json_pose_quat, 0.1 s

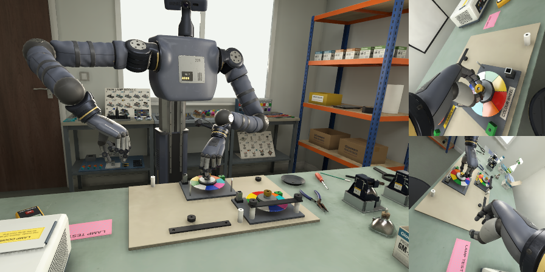R 401 -375 188, 0 0 -100, 34 94 0, 14, tips 15 27 124, 15 68 125, 6 44 74, -10 40 66, -21 39 60. L 371 -43 76, 0 0 -100, -62 78 0, 17, tips 17 -31 124, 24 -64 125, 6 -62 125, -10 -43 56, -22 -42 51. Base. Camera 1148 -489 444, -85 47 -24, 47 88 3
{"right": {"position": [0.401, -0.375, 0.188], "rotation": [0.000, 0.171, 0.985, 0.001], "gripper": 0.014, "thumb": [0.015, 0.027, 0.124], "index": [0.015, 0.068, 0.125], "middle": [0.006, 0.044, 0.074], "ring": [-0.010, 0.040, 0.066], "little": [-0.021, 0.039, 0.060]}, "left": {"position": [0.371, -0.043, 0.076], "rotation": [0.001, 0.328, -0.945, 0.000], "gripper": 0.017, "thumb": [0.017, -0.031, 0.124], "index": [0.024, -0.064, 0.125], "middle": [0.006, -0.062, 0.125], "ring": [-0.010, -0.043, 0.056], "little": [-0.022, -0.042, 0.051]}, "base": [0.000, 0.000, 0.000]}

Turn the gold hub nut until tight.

{"right": {"position": [0.401, -0.376, 0.188], "thumb": [0.015, 0.027, 0.125], "middle": [0.006, 0.043, 0.074]}, "left": {"position": [0.370, -0.044, 0.076], "rotation": [0.000, 0.270, -0.963, 0.000], "gripper": 0.002, "thumb": [0.015, -0.048, 0.118], "index": [0.023, -0.056, 0.123], "middle": [0.006, -0.055, 0.122], "ring": [-0.010, -0.042, 0.056]}}
